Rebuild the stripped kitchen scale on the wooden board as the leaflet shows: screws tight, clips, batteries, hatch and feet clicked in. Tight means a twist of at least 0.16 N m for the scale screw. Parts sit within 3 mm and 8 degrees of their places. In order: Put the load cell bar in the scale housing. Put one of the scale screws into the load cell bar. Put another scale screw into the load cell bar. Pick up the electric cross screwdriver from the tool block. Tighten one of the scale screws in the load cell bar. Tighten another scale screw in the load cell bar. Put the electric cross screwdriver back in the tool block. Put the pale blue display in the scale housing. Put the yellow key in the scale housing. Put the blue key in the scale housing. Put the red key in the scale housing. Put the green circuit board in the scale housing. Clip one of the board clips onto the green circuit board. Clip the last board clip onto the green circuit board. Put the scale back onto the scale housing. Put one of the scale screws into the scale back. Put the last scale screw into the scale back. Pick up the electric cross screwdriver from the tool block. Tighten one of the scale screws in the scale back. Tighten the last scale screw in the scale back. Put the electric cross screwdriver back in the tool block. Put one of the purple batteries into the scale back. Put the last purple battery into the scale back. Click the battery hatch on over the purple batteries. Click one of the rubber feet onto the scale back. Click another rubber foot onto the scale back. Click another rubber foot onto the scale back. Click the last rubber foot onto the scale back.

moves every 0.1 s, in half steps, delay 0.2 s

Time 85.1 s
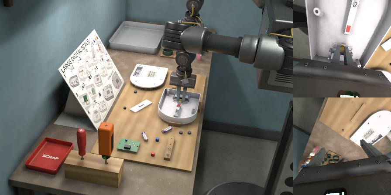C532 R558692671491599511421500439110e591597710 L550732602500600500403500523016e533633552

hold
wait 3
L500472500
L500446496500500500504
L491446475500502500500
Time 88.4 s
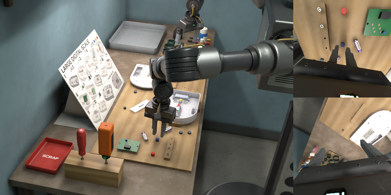C532 R558692671491599511421500439110e591597710 L523730534500600500408500540022e532627484

L500512500
hold
hold
L500498500500500502478
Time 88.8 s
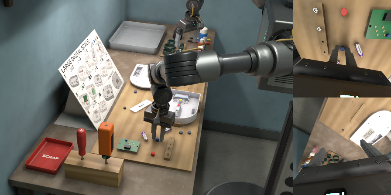C532 R558692671491599511421500439110e591597710 L523734533501600500408500539022e532630484

hold
hold
hold
hold
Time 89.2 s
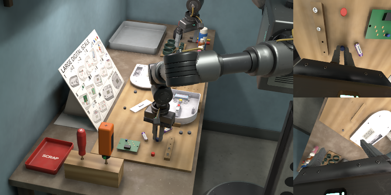C532 R558692671491599511421500439110e591597710 L522734533500600500408500539013e532630484

hold
L500476500
L502452504500502500500e502462500
L509448525500516500500e496458519
L518458550498532498500e487466544
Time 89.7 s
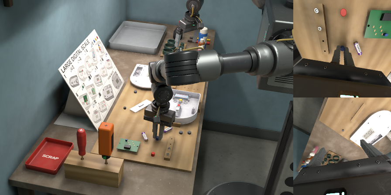C532 R558692671491599511421500439110e591597710 L522731534499600500408499540013e532629484

L524462578498550498500e481470573
L528462597500562500500e481468591
L533470603500566500500
L535478604500568500500
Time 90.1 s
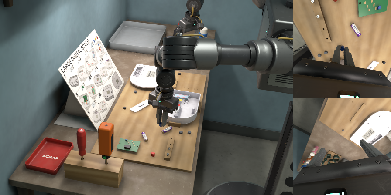C532 R558692671491599511421500439110e591597710 L526723543500600500419500558013e530621492

L535488602500568500500
L533496603502566500500
L533502603502566498500e505496604
L533504603500568500500
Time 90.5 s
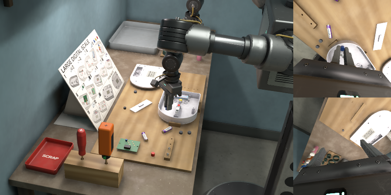C532 R558692671491599511421500439110e591597710 L534718568500600499462500592013e528617514

L531506601500566500500
L530510599502564500500
L526512583502554500500
L522514564502542502500
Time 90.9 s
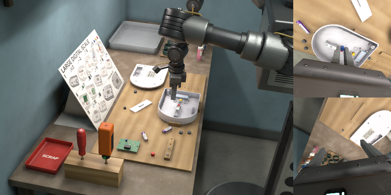C532 R558692671491599511421500439110e591597710 L540719589500600499510501600013e530617536

L513514543500530502500
L507516525500518500500
L503520512
L502524502
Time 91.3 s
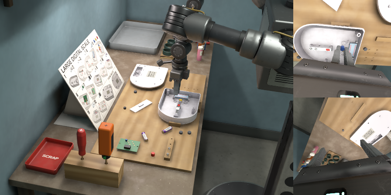C532 R558692671491599511421500439110e591597710 L544722602500600500538500593013e534619551

L500520498
L500514500e500504502
L500508500
L500502500
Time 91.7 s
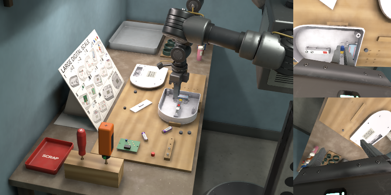C532 R558692671491599511421500439110e591597710 L545727602500600500539500592013e534623553

hold
hold
hold
L500510498
L502522498500502500500
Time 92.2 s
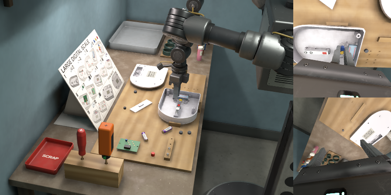C532 R558692671491599511421500439110e592597710 L545727602500600500539500592013e534623553

L502524500
L500518500
hold
hold
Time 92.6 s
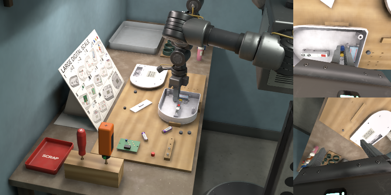C532 R558692671491599511421500439110e592597710 L545731602500600500540500592013e534625554

hold
L500502500500500500514
L500500500500500500506
hold
hold
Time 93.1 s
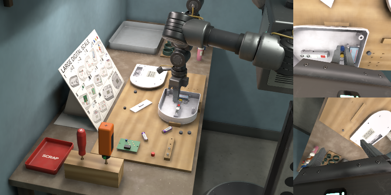C532 R558692671491599511421500439110e592597710 L545732602500600500540500592013e534626554

hold
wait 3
L500472500
L500446496500500500503
L495446474500498500500
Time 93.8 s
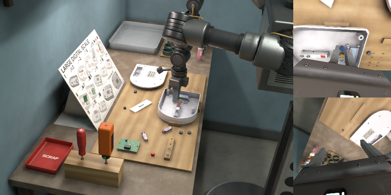C532 R558692671491599511421500439110e592597710 L545732602500600500540500592019e534626554

L487464447500496500500
L478478422500496500500
L472488403500494500500e479476412
L471492395500494500500
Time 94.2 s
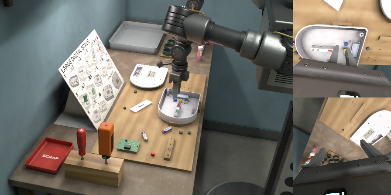C532 R558692672491599511421500439110e592597710 L543722597500600500538500592022e533619547

L471492395500494500500
L471494395500494498500
L471496395500494498500
L473500395498494500500
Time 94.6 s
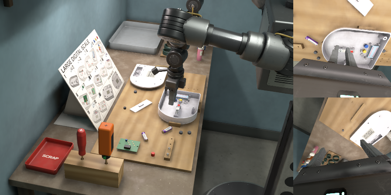C532 R558692671491599511421500439110e592597710 L537720576499600500535500594022e529615527

L473502395498494500500e507510392
L471508397500494500500e513518392
L471514395500494500500e519520393
L471518395500494500500e525532394
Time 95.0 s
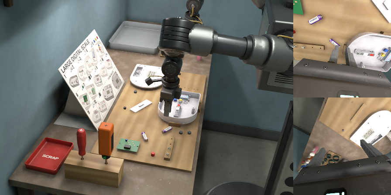C532 R558692671491599511421500439110e592597710 L532720557500600500531500595022e529615504

L471520397e530530400
L471520397498496500500e533524409
L474520402498494500500e536534417
L478520416500494500500
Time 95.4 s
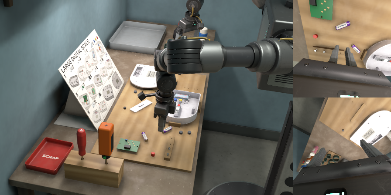C532 R558692671491599511421500439110e591597710 L525723532500600501527499596022e534620481

L484518434500496500500
L487512457
L493508475
L497508488
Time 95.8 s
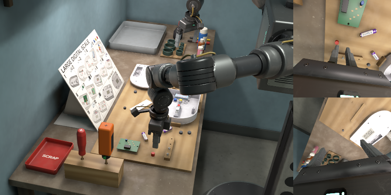C532 R558692671491599511421500439110e592597710 L520727515500600500524499597022e541626467

L500510498
L500506500500498500500
L500502500
hold
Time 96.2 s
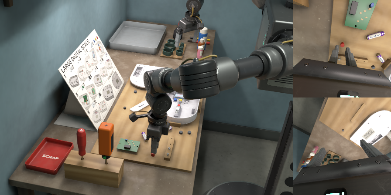C532 R558692671491599511421500439110e592597710 L519729511500600500523500597022e542627465

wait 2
L496510500
L490520501
L492524501
L498520500
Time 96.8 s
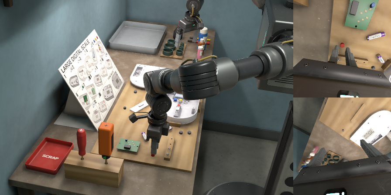C532 R558692671491599511421500439110e591597710 L519730511500600500522500597022e542628465

hold
L500502500
hold
L500500500500500500478
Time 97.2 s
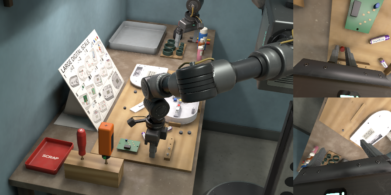C532 R558692671491599511421500439110e591597710 L518734511500600500522500597022e541630466

hold
hold
hold
hold
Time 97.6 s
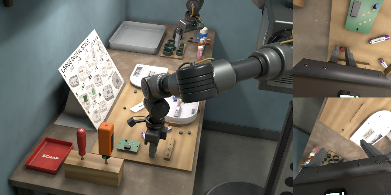C532 R558692671491599511421500439110e591597710 L517734511500600500522500597014e541630466

hold
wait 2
L500474500
L502452504
L511450525500494500500
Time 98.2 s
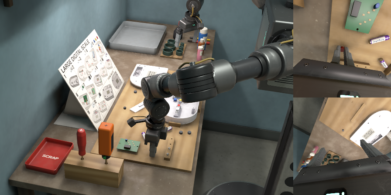C532 R558692671491599511421500439110e591597710 L517734511500600500522500597012e541630466

L523464552498488500500
L532472577498484500500e472484550
L538476594500480500500e466484567
L543478602500478500500e463486577
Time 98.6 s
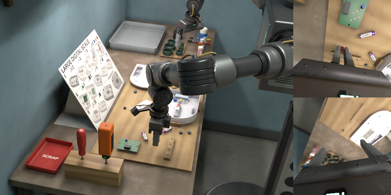C532 R558692671491599511421500439110e591597710 L520725516500600500518500598012e540626467

L545478601500478500500e464488587
L545482599500478498500e467492593
L543484602502478498500e473494592
L543488602502476500500e478498599
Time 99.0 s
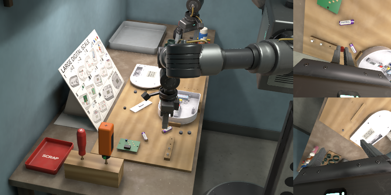C532 R558692671491599511421500439110e591597710 L530720539499600499501501600012e533623483

L545492601500476500500e481500603
L543496602500478500500e485502607
L543502602500478500500e494512612
L545506599500478500500e499516607
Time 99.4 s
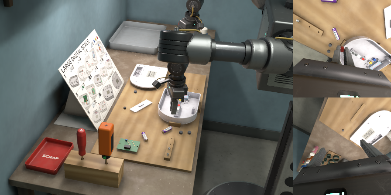C532 R558692671491599511421500439110e592597710 L539718560500600500484500599012e528622505

L543506602502476500500e507512608
L541506600502478500500
L540510594502480500500
L536512580500482500500
